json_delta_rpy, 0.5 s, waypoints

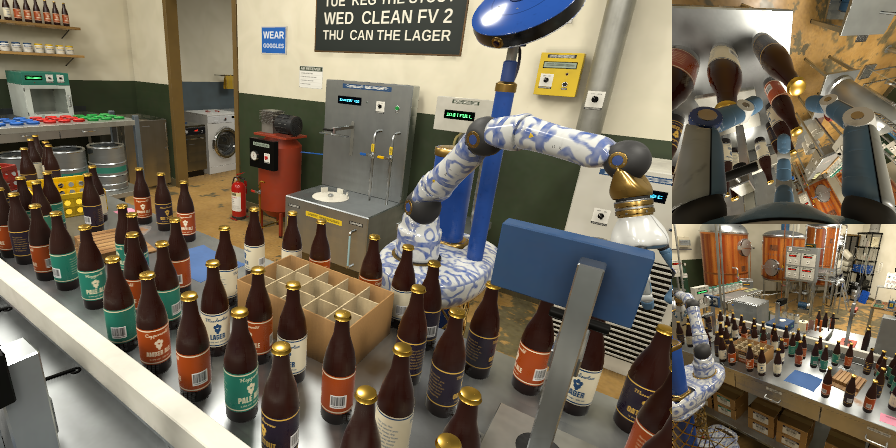R 360 584 276, 21 36 -91, 44 79 42, 56, tips 0 -36 147, 32 18 147, -31 18 146. Base. Camera 1247 514 632, -77 -54 -34, -59 80 5

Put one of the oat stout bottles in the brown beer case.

{"arm": {"position": {"x": -0.1, "y": -1.1, "z": 0.7}, "rotation": {"roll": 0.1, "pitch": 0.0, "yaw": 0.0}, "grip": 0.40, "thumb": {"thumb_x": 0.0, "thumb_y": 0.2, "thumb_z": -0.1}, "index": {"index_x": 0.2, "index_y": 0.3, "index_z": 0.0}, "middle": {"middle_x": -0.8, "middle_y": 0.7, "middle_z": -0.1}}, "base": {"forward": -2.9, "left": 31.6, "turn_left": 0.0}}
